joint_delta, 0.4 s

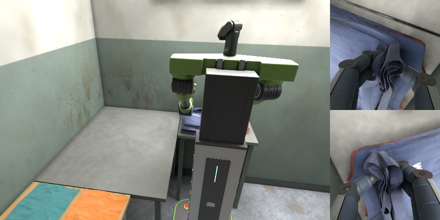R joints -21 48 50 -10 -79 -156, 678 7 916, -34 -1 -94, -94 5 34, 2, tips 0 -8 145, 12 10 147, -12 11 148. L joints -3 35 71 -9 -88 -165, 659 203 914, -34 -2 -94, 91 25 -33, 4, tips 0 11 144, 12 -10 148, -12 -10 148. Torso joints 628. Base. Camera -1012 143 1760, 88 14 -46, 17 -99 2

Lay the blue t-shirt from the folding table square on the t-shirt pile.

R500509465499521506498t500531480i500474486m500472485 L501503479501513501496t500471483i500528484m500527485 B500500500
